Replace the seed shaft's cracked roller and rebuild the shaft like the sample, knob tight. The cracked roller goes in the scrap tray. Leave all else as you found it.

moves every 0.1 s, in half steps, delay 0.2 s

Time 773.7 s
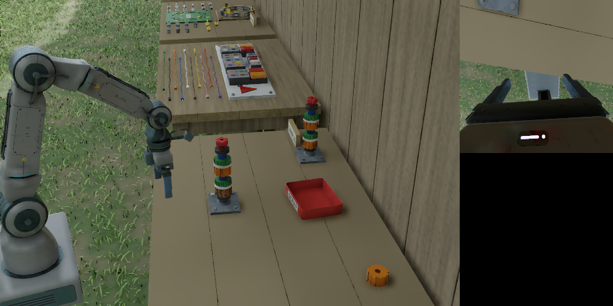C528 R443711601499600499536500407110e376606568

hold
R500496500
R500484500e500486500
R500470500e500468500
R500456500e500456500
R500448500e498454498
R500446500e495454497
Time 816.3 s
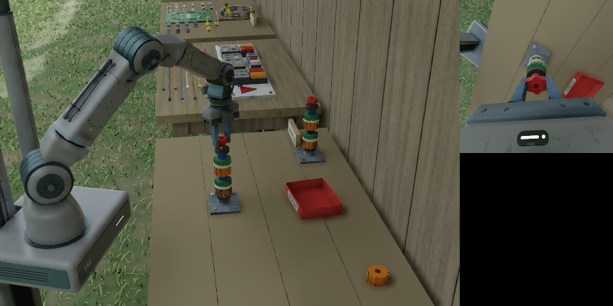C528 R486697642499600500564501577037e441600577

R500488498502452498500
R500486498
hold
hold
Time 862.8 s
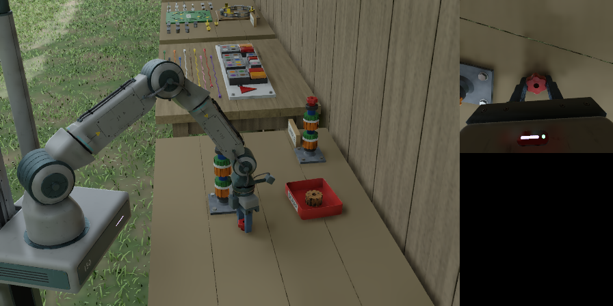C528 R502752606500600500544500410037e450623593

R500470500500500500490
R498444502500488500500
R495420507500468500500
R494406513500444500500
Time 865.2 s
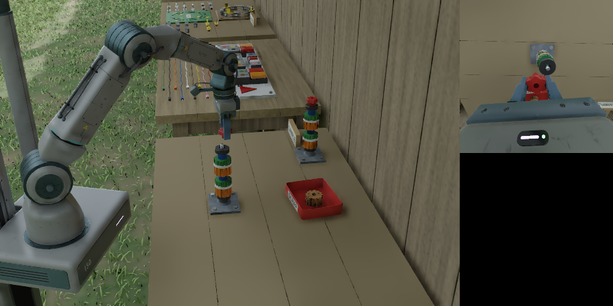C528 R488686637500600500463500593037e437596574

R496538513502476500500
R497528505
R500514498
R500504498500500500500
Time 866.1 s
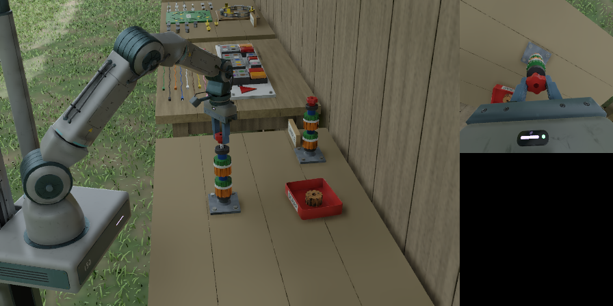C528 R486694642500600500438500578037e440599575

R500506500
R500514502
R500518502
R500516500
R500512500
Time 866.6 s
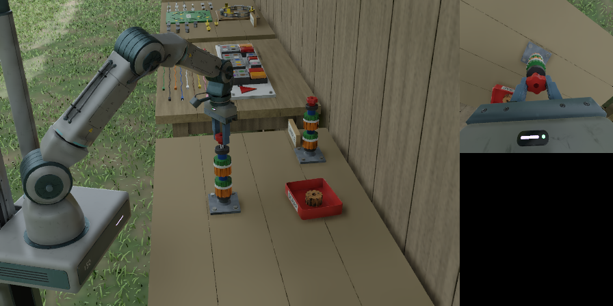C528 R486695642500600500438500578037e441600576

hold
hold
R500502502500546500500
R500502502500592502500
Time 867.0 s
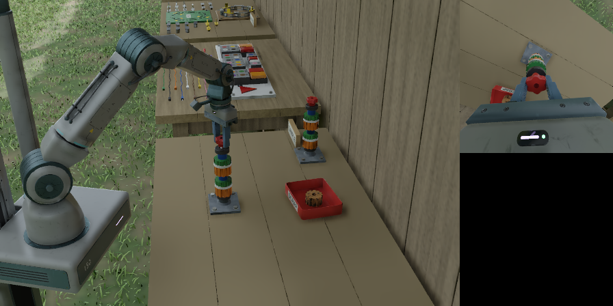C528 R486697642500600500438500578037e441601576

R500502502500618502500e472490529
R500502500500622502500
R500502500500622502500
R500502500502622502500
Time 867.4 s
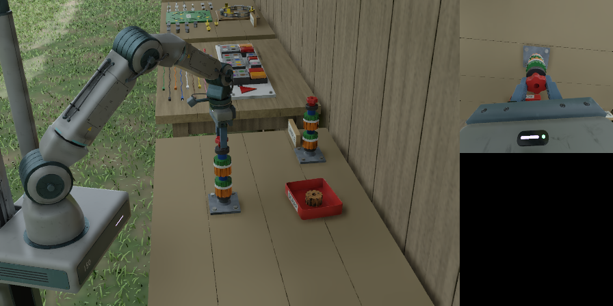C528 R486697642500600500493500600037e436599581

R500502500502620502500
R500502500502620502500
R500502500502620502500
R500502500502622502500e474498526
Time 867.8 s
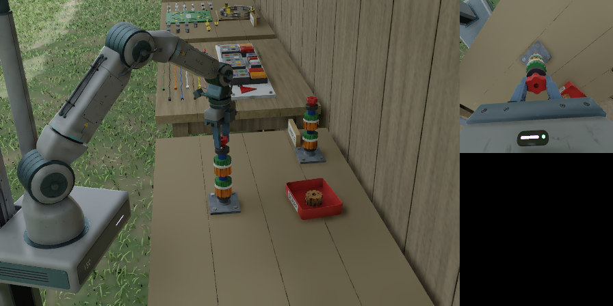C528 R486697642500600499570500571037e432598586

R500502500502622502500
R500502500502620502500
R500502500502620502500
R500502500502620502500
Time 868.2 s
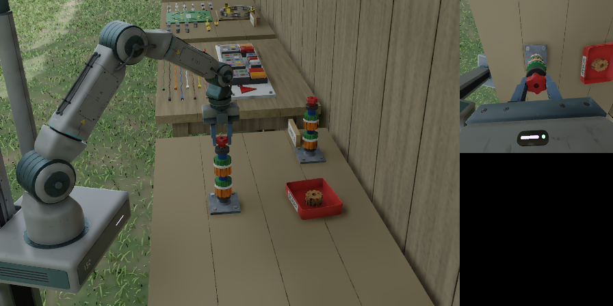C528 R486697642500600499600500495037e427598591

R500502500502622502500
R500502500502622502500
R500502500502620500500e474506528
R500502500504620499500
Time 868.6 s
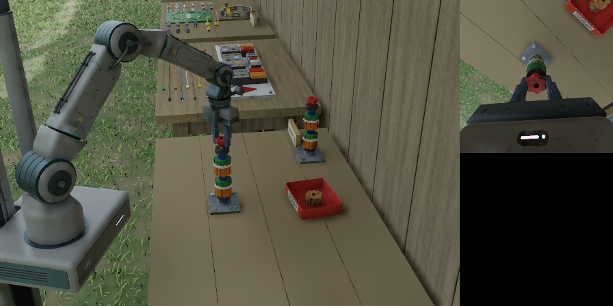C528 R486697642500600499563499423037e423598596

R500502500504620499500
R500502500504620499500
R500502500504620499500
R500502500504622499500
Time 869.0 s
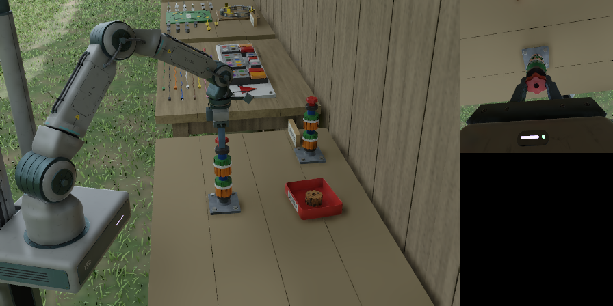C528 R486697642500600499485499401037e418600601

R500502500504622499500e476514530
R500502498504620499500
R500502498502620500500
R500502498502620500500
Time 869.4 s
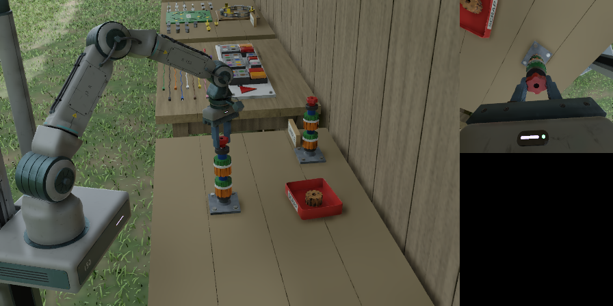C528 R486697642500600499416499445037e414603607

R500502498502622500500
R500502498502622500500e476520530
R500502498502620500500
R500502498502612500500
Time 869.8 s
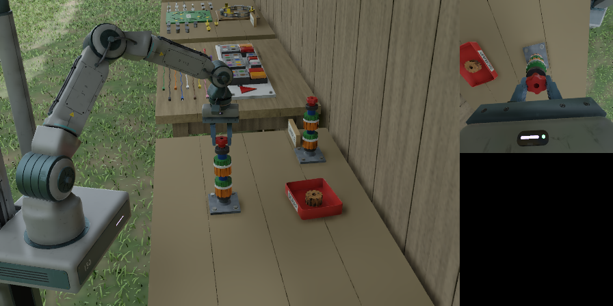C528 R486697642499600500403500525037e410606612

R500502498502574500500
R500502498500532500500
hold
hold
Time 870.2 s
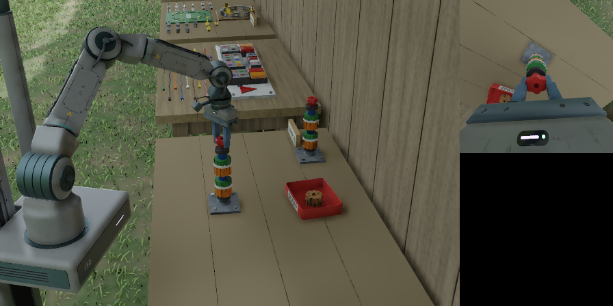C528 R486697642500600500437500578037e407609616

R500502498500498500517
hold
hold
hold
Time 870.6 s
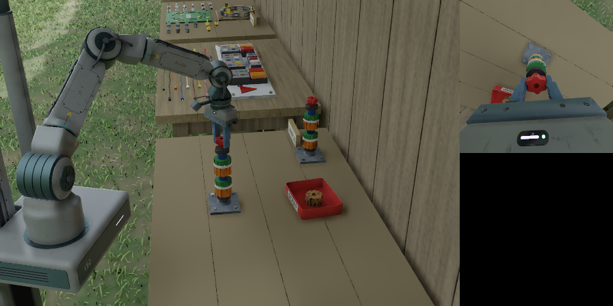C528 R486697642500600500438500578054e407609616

R500500500500492500500
R500500500500454500500
R500500500500412498500
R500498498500386498500e514478475
R500498498500380500500
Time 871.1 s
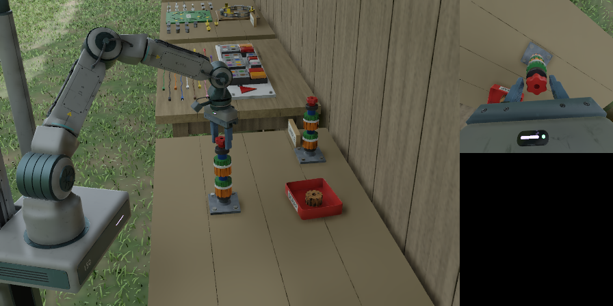C528 R486698642500600500423500564054e409607614

R500498500500380500500
R502500500500380500500
R500500500500380498500
R500500500500380498500e518486475
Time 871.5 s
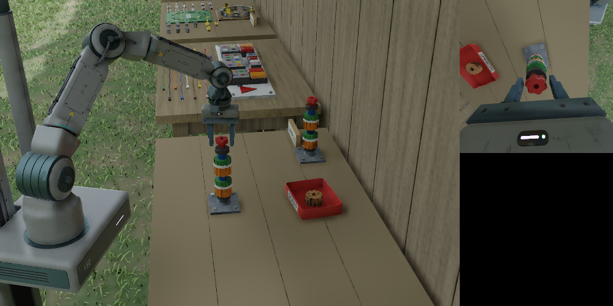C528 R486697642500600500401500487054e413603608

R500498500500380500500
R500500498498380500500
R500498500500380500500
R500500500500380498500
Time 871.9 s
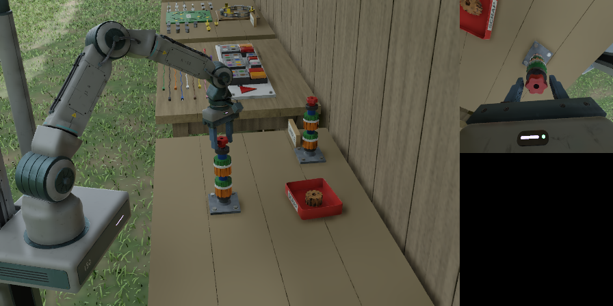C528 R486697642500600500444500417054e417601602

R500498500500380498500
R500500500500380498500e519494479
R500500500498382500500
R498500500498382500500
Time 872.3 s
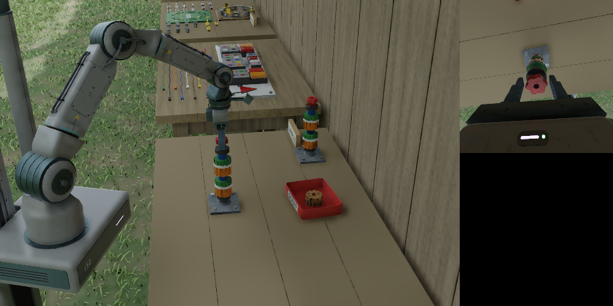C528 R486697642500600500524500403054e422598597

R500498500500380500500
R500498498500380498500
R500500498500380498500
R500500500500380498500
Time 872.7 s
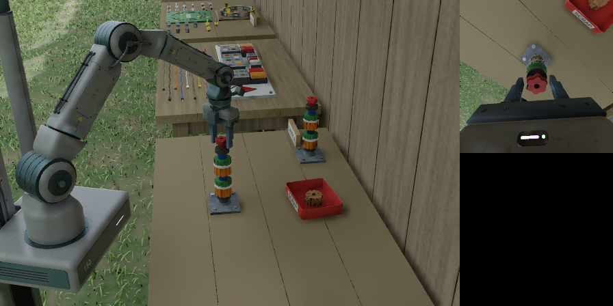C528 R486697642500600500588500453054e426598592

R500500500500380500500e521500479
R500498500500380500500
R498500500500380498500
R500500500500380498500
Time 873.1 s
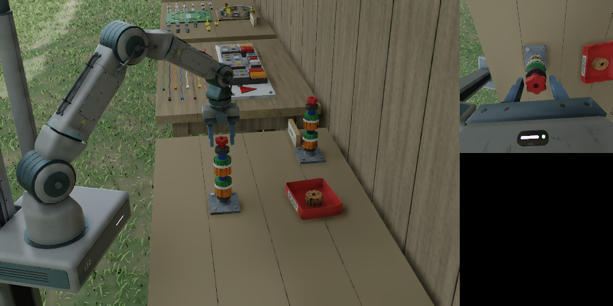C528 R486697642500600500594500534054e431598587

R500500498500382498500
R500500500500382500500
R500500500500380498500e521506480
R502500500500380498500
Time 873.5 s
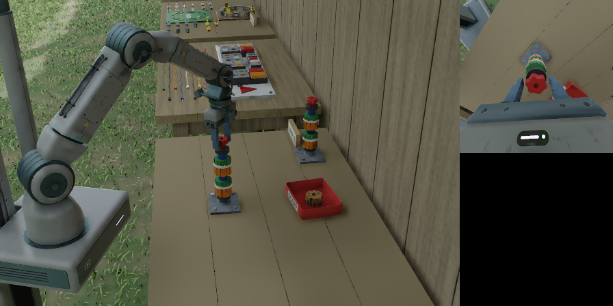C528 R486697642500600500538500592054e436598582

R500500500500380498500
R500500500500388500500
R500498498500426500500
hold
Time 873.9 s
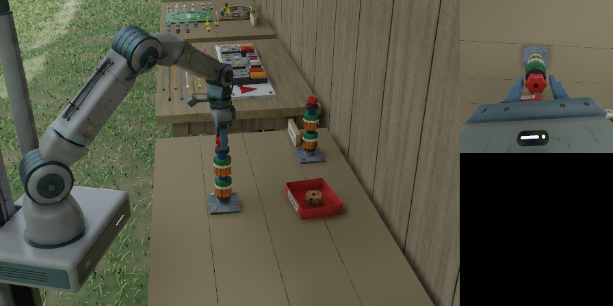C528 R486697642500600500457500590054e440600577

hold
hold
hold
R500500500500500500460
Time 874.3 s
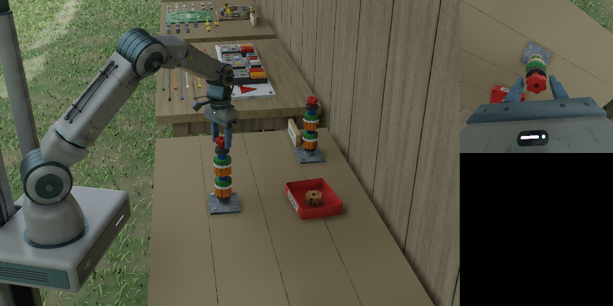C528 R486697642500600500438500578054e441600576

R500500500500500500460
R500500500500500500463
hold
R500500500500524500500
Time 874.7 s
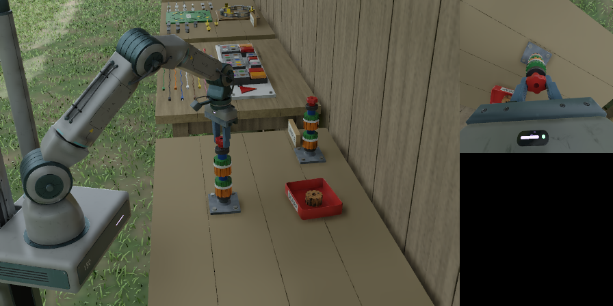C528 R486697642500600500438500578037e441600576

R500500500500564500500
R500500500500598500500
R500500500500610502500
R500500500500612502500e472492529
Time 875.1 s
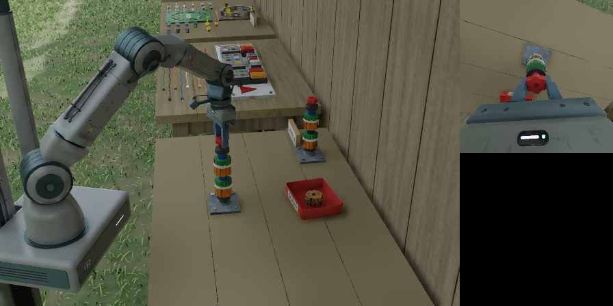C528 R486697642500600500471500596037e439599578

R500502500500612502500
R500502500500614502500
R500502500500614502500
R500502500502612502500
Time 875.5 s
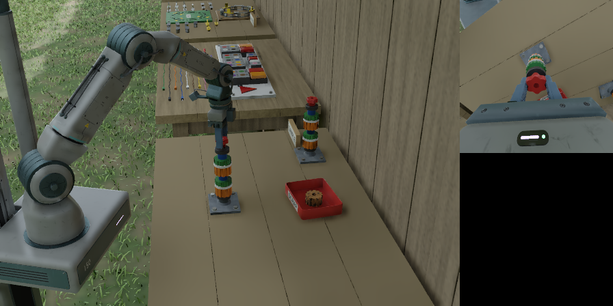C528 R486697642501600500547500588037e434598584

R500502500502612502500
R500502500502612502500
R500502500502612502500
R500502500502612502500
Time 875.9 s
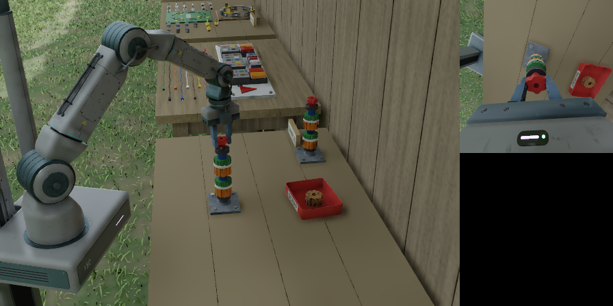C528 R486697642500600499596500529037e430598588

R500502500502612502500e478502526
R500502500502612502500
R500502500502612502500
R500502500502614502500
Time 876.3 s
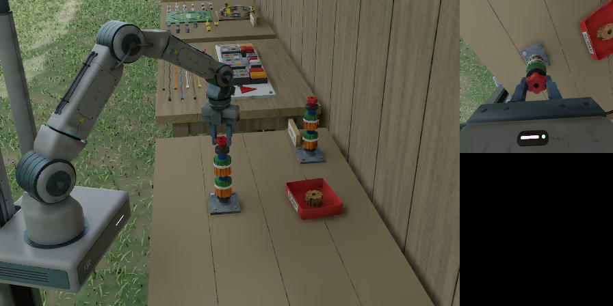C528 R486697642500600499588499453037e425598593

R500502500502614502500
R500502500502612502500
R500502500504612499500
R500502500504612499500e478508526
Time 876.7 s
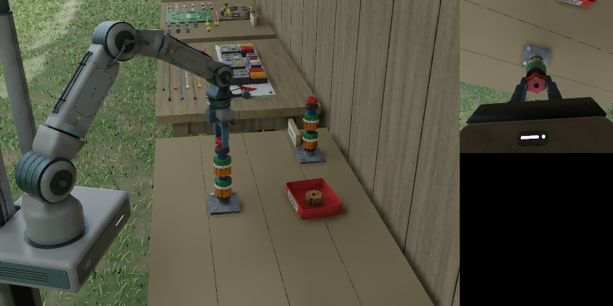C528 R486697642500600499529499404037e421599598

R500502500504612499500
R500502500504612499500
R500502500504614499500
R500502500504614499500
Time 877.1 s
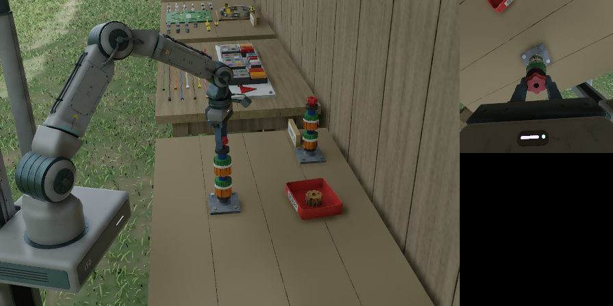C528 R486697642500600499453499412037e417601603

R500502498504612499500
R500502498502612500500e478514528
R500502498502612500500
R500502498502612500500
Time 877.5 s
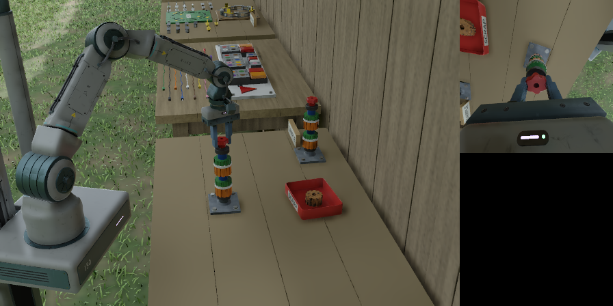C528 R486697642499600499404499471037e413603608

R500502498502612500500
R500502498502614500500
R500502498502614500500e478524528
R500502498502588500500
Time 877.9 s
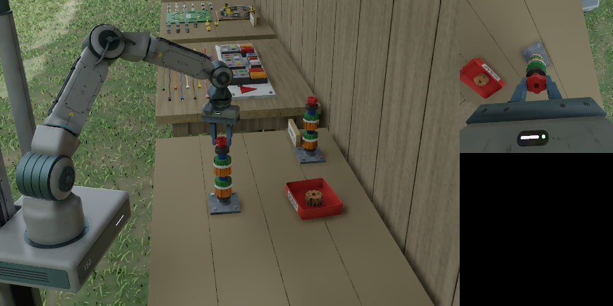C528 R486697642499600500412500547037e409607613

R500502498500546500500
R500502498500514500500
hold
hold
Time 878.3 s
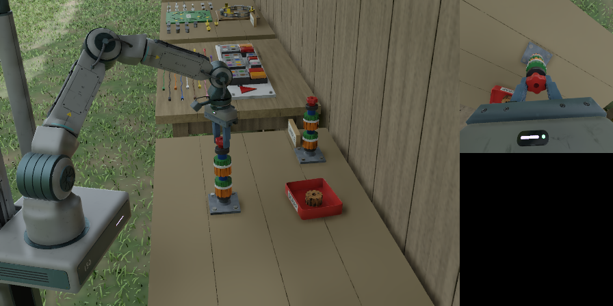C528 R486697642500600500438500578037e407610616

R500502498500500500517
hold
hold
hold
R500500500500474500500
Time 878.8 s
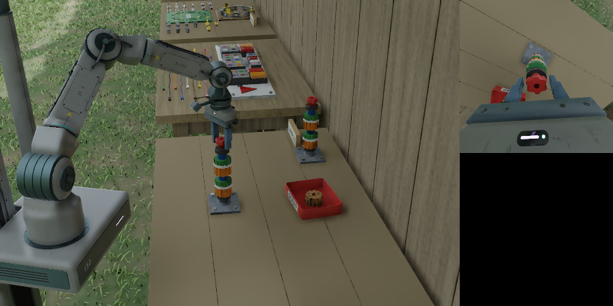C528 R486698642500600500438500579054e407610616

R500500500500430498500
R500498500500396498500
R500498500500382500500
R500498498500380500500
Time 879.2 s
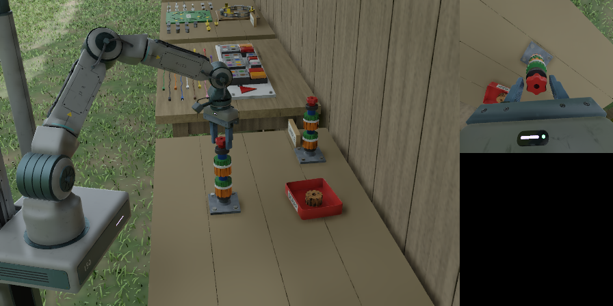C528 R486698642500600500417500556054e409607613

R500500500500380500500e518482475
R500498500500380500500
R500500500500380500500
R502500498500380498500
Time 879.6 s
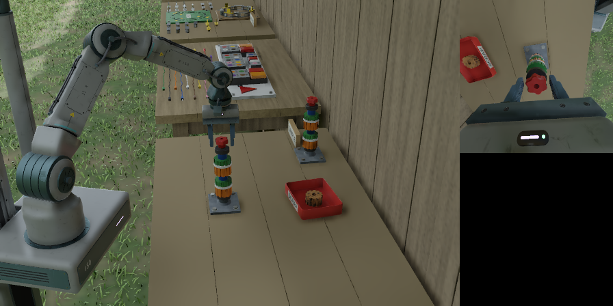C528 R486698642500600500403500476054e413603608

R500500498500380498500
R498498500500380500500
R500498500500380500500
R500500498498380498500e519492479
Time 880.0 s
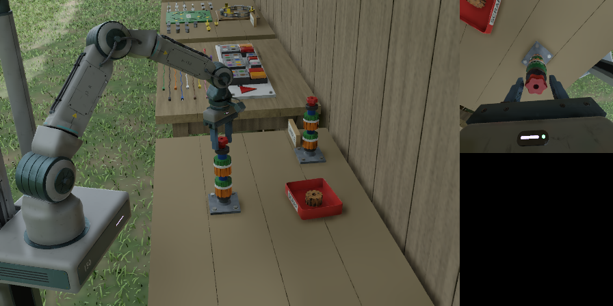C528 R486698642500600500453500412054e418600601

R498500500498380498500
R498500502500380500500
R502500500500382500500
R502500498500382500500
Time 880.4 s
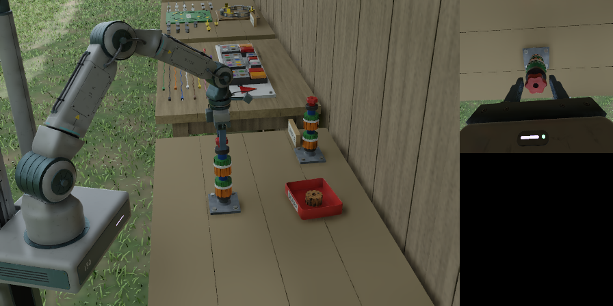C528 R486698642500600500534500406054e422599596

R500500500500380498500e517496479
R500498500500380498500
R500498500500380498500
R500498498500380500500
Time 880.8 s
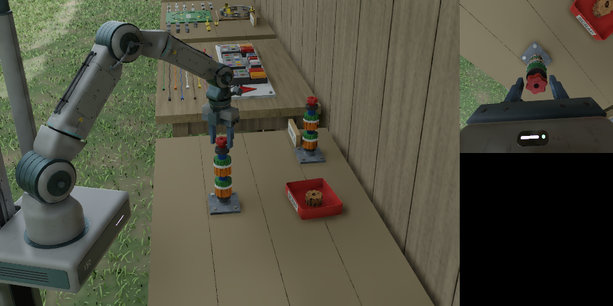C528 R486698642500600500593500462054e426598592

R500500498498380500500
R500500500498380498500
R498500500500380498500
R500500500500382500500e519502479
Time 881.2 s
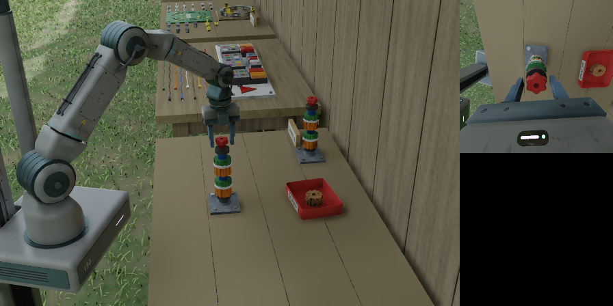C528 R486698642500600500590500544054e432598586

R500500498500382500500
R500500502500380500500
R500500500500380498500
R500500498500380498500
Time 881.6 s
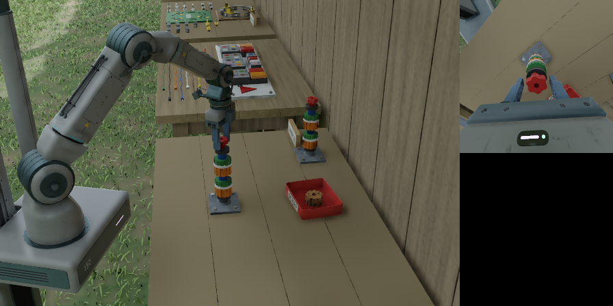C528 R486698642500600500528500596054e436599582

R498500498500380500500
R500500500500406500500
R502500500500450500500
hold
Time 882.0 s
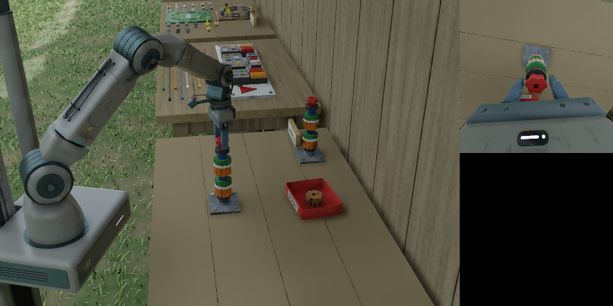C528 R486698642500600500448500585054e441600577

hold
hold
hold
R500500500502500500460
R500500500502500500460
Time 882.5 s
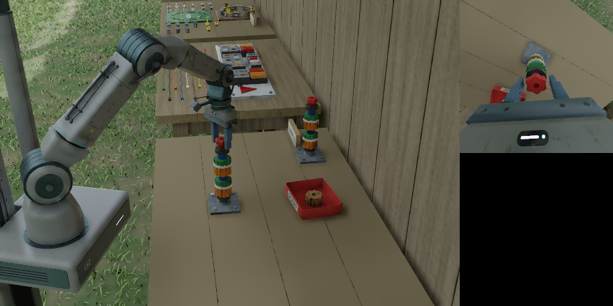C528 R486698642500600500438500578054e442601576

R500500500500500500460
R498500500500500500490
R498500500500524500490
R498500500500566500490e481494519
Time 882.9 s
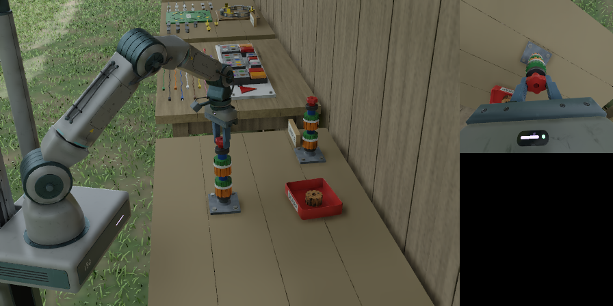C528 R486698642500600500438500578037e442601576

R498500500500598502500
R498500500500610502500
R498500500500612502500
R498500500500612502500
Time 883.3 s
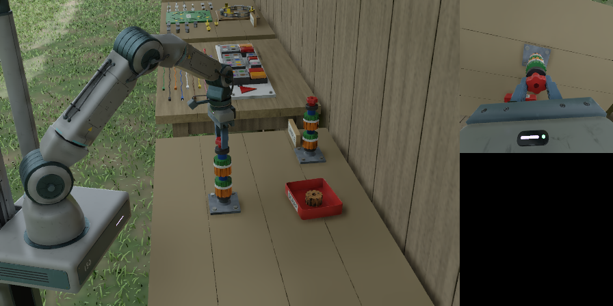C528 R486698642500600500481500598037e438599580

R498500500500612502500
R498500500502614502500e476494526
R498500500502614502500
R498500500502612502500
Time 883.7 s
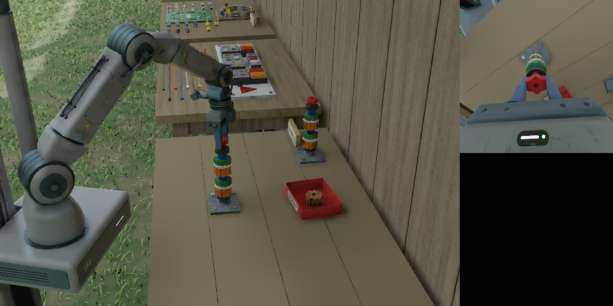C528 R486698642501600499556500583037e433598585

R498500500502612502500
R500500500504612501500
R500500500504612501500
R500500500502612502500
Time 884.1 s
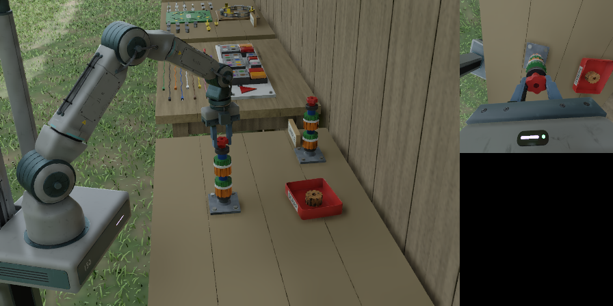C528 R486698642501600499598500519037e429598589

R500500500502612502500e476502526
R500500500502612502500
R500500500502612502500
R500500500502614502500
